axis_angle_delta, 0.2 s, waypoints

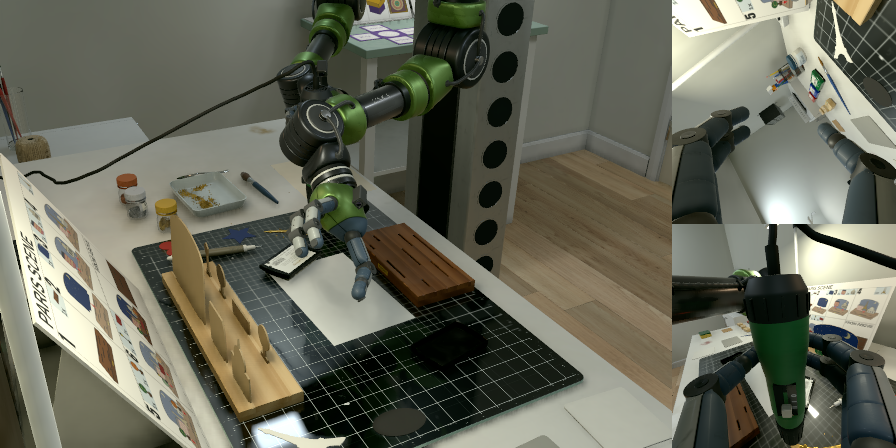R 326 194 202, 57 82 0, 82 -57 0, 42, tips 0 -31 145, 12 29 146, -12 27 145. L 474 548 174, 50 85 -15, -61 22 -76, 75, tips 0 47 146, 12 -46 147, -12 -45 147. Base. Camera 817 1213 634, -40 -78 -47, -89 46 0

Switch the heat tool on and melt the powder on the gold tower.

right position: -0.1 0.3 0.1; rotation: -0.34 -0.89 0.30 0.2; gripper: 2.7; thumb: 0.0 2.9 -1.0; index: 0.0 -2.3 -0.7; middle: 0.0 -2.3 -0.8
left gripper: 7.6; index: 0.0 0.0 0.0; middle: 0.0 0.0 0.0
base: 0.0 0.0 0.0
